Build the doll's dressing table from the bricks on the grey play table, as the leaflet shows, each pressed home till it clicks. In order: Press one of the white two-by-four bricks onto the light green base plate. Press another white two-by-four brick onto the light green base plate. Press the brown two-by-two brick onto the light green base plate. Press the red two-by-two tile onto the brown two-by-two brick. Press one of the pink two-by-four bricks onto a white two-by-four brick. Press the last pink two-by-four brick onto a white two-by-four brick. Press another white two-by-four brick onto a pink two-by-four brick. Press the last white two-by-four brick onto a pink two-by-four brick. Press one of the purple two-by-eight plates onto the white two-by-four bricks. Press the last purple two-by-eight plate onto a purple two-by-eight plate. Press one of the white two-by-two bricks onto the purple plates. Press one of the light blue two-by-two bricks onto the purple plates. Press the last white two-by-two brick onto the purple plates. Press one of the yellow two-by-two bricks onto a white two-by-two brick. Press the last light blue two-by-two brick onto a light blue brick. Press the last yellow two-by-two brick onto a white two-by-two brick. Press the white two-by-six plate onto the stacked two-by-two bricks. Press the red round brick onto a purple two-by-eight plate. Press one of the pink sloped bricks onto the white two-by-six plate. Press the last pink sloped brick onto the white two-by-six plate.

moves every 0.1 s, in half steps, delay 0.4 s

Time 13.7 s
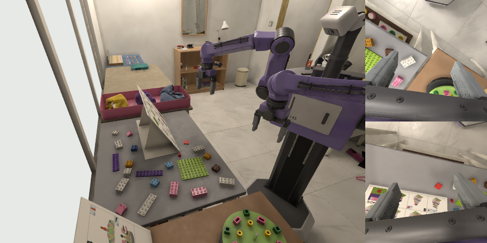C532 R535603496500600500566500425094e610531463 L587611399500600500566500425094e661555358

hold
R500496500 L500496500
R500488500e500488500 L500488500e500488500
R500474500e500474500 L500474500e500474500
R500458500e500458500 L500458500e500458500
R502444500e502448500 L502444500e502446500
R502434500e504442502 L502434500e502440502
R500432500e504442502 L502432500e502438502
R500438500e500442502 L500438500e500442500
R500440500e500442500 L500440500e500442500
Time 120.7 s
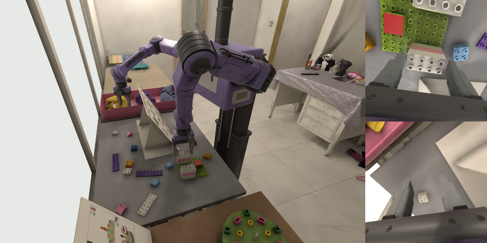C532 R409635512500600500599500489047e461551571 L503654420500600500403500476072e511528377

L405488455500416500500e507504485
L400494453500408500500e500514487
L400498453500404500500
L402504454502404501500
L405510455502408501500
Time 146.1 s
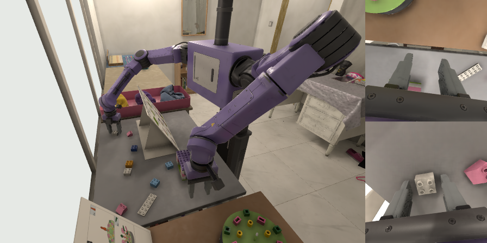C532 R397668481500600500600500491051e441566536 L516635348500600500403500476047e572517348

R500500500500500500460
R500500500500500500460
R500500500500500500490
R500496500500500500490
R500474500500500500490
R503444499e502476524
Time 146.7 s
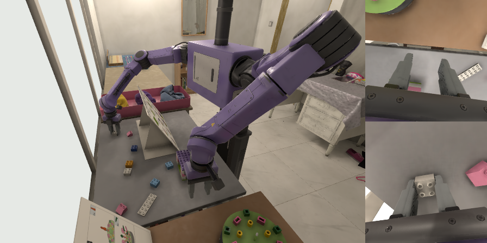C532 R397669481500600500600500491031e441567535 L516635348500600500403500476047e572517348

R511404493500498500500e503458535
R521374488500496500500e509446547
R537354479e508436545
R548344470501494498500e511434537
R559342463501494498500e511438531
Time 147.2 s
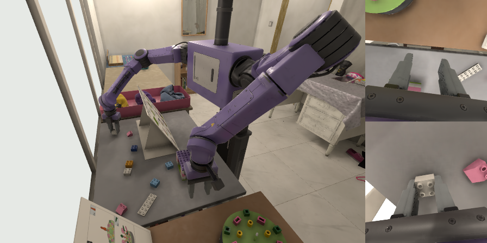C532 R397664481500600500600500491031e441566537 L516635348500600500403500476047e572517348

R564342460501492498500
R567344459501492498500
R567346457501492498500
R575350453501492498500e508440496
R586358447503490499500e506444489
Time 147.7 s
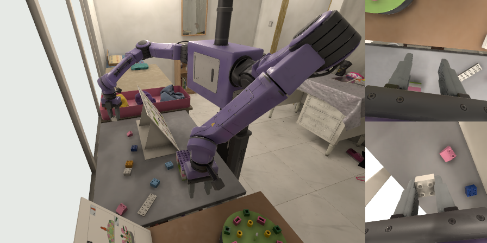C532 R404635476500600499600500495031e443554545 L516635348500600500403500476047e572517348

R601378437503490499500e502444475
R615400429501490498500e499442460
R629430419501490498500e495444446
R639456412501490498500e493450428
R645476408500490500500e491458415
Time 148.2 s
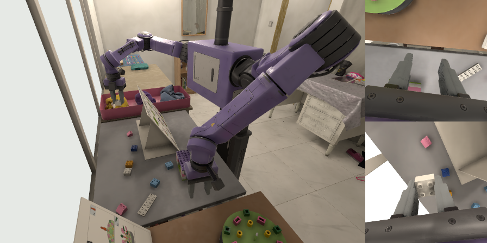C532 R419606467500600500600500500031e445542547 L516635348500600500403500476047e571517348

R648490406500492500500
R648498406498492499500
R650500407499490497500e504462381
R650500407499490497500e513464374
R650502405499490497500e520472365
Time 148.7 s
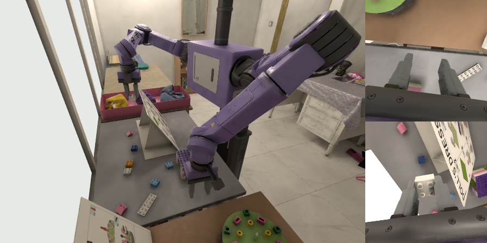C532 R444594451500600500600500507031e444532536 L516635348500600500403500476047e572517348

R650506405498492499500e530478360
R648514406499492497500e539486359
R636536415499492497500e544502365
R620562425499492497500e542520375
R593596443498492499500e532542393
